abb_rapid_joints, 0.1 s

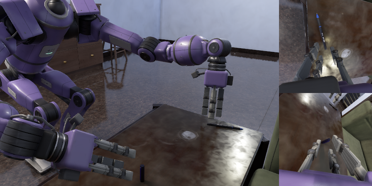R joints 73 69 -15 72 -66 61 -104, 816 -275 71, 41 73 -55, 85 -8 53, 35. L joints 110 38 -15 42 45 -97 29, 890 180 54, 8 -19 -98, 30 -93 21, 35. Torso joints 22. Camera 1131 -625 463, -55 74 -38, 81 59 0
T_ROB_R: MoveAbsJ [72.9,68.8,-14.6,72.1,-66.3,61.2,-104.0], vmax, fine, tool0;
T_ROB_R: g_MoveTo 34.6;
T_ROB_L: MoveAbsJ [110.5,38.2,-14.7,42.4,45.4,-96.8,28.9], vmax, fine, tool0;
T_ROB_L: g_MoveTo 35.3;
Set_torso [21.7];

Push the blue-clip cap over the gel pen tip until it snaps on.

T_ROB_R: MoveAbsJ [76.0,66.5,-16.6,69.6,-67.5,62.1,-105.1], vmax, fine, tool0;
T_ROB_L: MoveAbsJ [112.0,37.3,-15.2,37.2,44.8,-94.0,26.6], vmax, fine, tool0;
T_ROB_L: g_MoveTo 22.3;
